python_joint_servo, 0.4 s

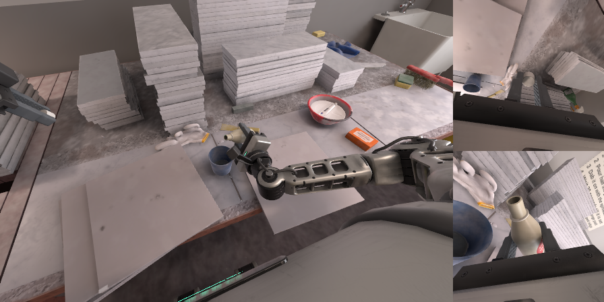R joints 32 53 -81 121 -45 -73 38, 458 -201 914, 99 -5 -16, 12 -44 89, 41. L joints 61 42 -34 102 68 -106 150, 508 230 1077, 32 -19 -93, 90 35 25, 21. Torso joints 444. Base. Head -21 52. Camera 111 -27 1310, 58 -22 -78, -35 -94 0
right.servo_j([0.551, 0.925, -1.420, 2.111, -0.784, -1.278, 0.663])
right.gripper.move(0.041)
left.servo_j([1.065, 0.739, -0.597, 1.780, 1.179, -1.843, 2.616])
left.gripper.move(0.021)
torso.move(0.444)
base.move(0.000, 0.000, 0.000)
head.move(-0.361, 0.902)

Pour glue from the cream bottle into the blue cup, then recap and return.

right.servo_j([0.531, 0.977, -1.347, 2.161, -0.650, -1.153, 0.951])
right.gripper.move(0.034)
left.servo_j([1.063, 0.739, -0.597, 1.780, 1.178, -1.841, 2.615])
left.gripper.move(0.000)
torso.move(0.445)
